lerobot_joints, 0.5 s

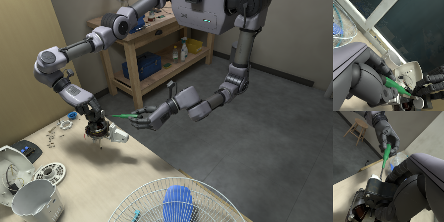R joints 72 -6 19 46 -100 -99, 629 -72 253, -5 19 -98, -32 93 20, 37, tips 15 15 124, 22 66 126, 5 69 125, -12 43 55, -28 40 51. L joints -2 0 103 -136 34 -132, 541 64 259, 48 -86 -18, -85 -50 17, 8, tips 15 -33 124, 21 -57 125, 5 -55 125, -12 -43 56, -28 -41 50. Torso joints 512. Base. Camera 889 581 797, -54 -53 -65, -67 74 -4
{"right_j1.pos": 71.5, "right_j2.pos": -5.7, "right_j3.pos": 19.5, "right_j4.pos": 46.0, "right_j5.pos": -100.1, "right_j6.pos": -98.8, "right_grip.pos": 38, "right_thumb_x.pos": 15.4, "right_thumb_y.pos": 15.3, "right_thumb_z.pos": 124.3, "right_index_x.pos": 22.1, "right_index_y.pos": 65.8, "right_index_z.pos": 125.5, "right_middle_x.pos": 5.0, "right_middle_y.pos": 68.7, "right_middle_z.pos": 125.4, "right_ring_x.pos": -11.8, "right_ring_y.pos": 42.9, "right_ring_z.pos": 55.5, "right_little_x.pos": -27.8, "right_little_y.pos": 40.3, "right_little_z.pos": 50.7, "left_j1.pos": -2.3, "left_j2.pos": 0.4, "left_j3.pos": 102.9, "left_j4.pos": -136.3, "left_j5.pos": 33.8, "left_j6.pos": -132.4, "left_grip.pos": 8, "left_thumb_x.pos": 14.8, "left_thumb_y.pos": -32.9, "left_thumb_z.pos": 124.0, "left_index_x.pos": 21.3, "left_index_y.pos": -57.1, "left_index_z.pos": 125.4, "left_middle_x.pos": 5.0, "left_middle_y.pos": -54.7, "left_middle_z.pos": 124.9, "left_ring_x.pos": -11.8, "left_ring_y.pos": -42.6, "left_ring_z.pos": 55.8, "left_little_x.pos": -27.9, "left_little_y.pos": -40.7, "left_little_z.pos": 50.5, "t1.pos": 512.0, "forward.pos": 0.0, "left.pos": 0.0, "turn_left.pos": 0.0}

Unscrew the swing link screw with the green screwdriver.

{"right_j1.pos": 72.2, "right_j2.pos": -5.6, "right_j3.pos": 18.8, "right_j4.pos": 46.2, "right_j5.pos": -99.9, "right_j6.pos": -98.9, "right_grip.pos": 23, "right_thumb_x.pos": 17.5, "right_thumb_y.pos": 48.4, "right_thumb_z.pos": 115.4, "right_index_x.pos": 22.0, "right_index_y.pos": 53.3, "right_index_z.pos": 121.4, "right_middle_x.pos": 5.0, "right_middle_y.pos": 53.1, "right_middle_z.pos": 118.7, "right_ring_x.pos": -11.6, "right_ring_y.pos": 42.2, "right_ring_z.pos": 56.0, "right_little_x.pos": -27.4, "right_little_y.pos": 39.8, "right_little_z.pos": 50.9, "left_j1.pos": -0.1, "left_j2.pos": -0.5, "left_j3.pos": 103.6, "left_j4.pos": -142.8, "left_j5.pos": 40.1, "left_j6.pos": -121.4, "left_grip.pos": 0, "left_thumb_x.pos": 18.8, "left_thumb_y.pos": -60.9, "left_thumb_z.pos": 112.0, "left_index_x.pos": 20.3, "left_index_y.pos": -40.0, "left_index_z.pos": 117.4, "left_middle_x.pos": 5.0, "left_middle_y.pos": -42.6, "left_middle_z.pos": 118.7, "left_ring_x.pos": -11.6, "left_ring_y.pos": -42.3, "left_ring_z.pos": 56.1, "left_little_x.pos": -27.6, "left_little_y.pos": -40.4, "left_little_z.pos": 50.4, "t1.pos": 512.3, "forward.pos": 0.0, "left.pos": -0.1, "turn_left.pos": 0.0}
